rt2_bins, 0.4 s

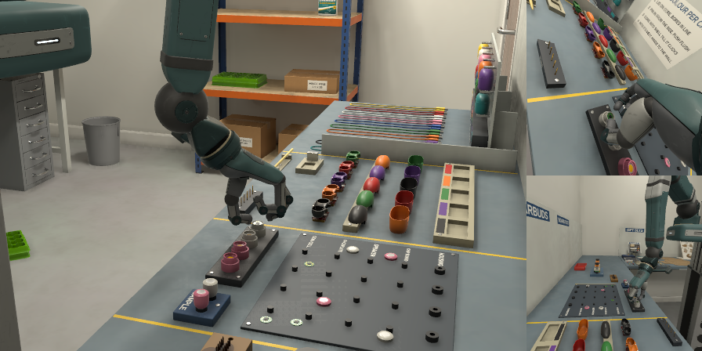R 307 358 830, 2 3 -100, 59 80 4, 12, tips 17 28 107, 18 65 108, 7 44 72. Camera 861 -394 1227, -56 77 -32, 81 59 1

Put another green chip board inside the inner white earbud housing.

0 127 126 133 124 132 128 209 127 125 128 127 130 128 128 128 128
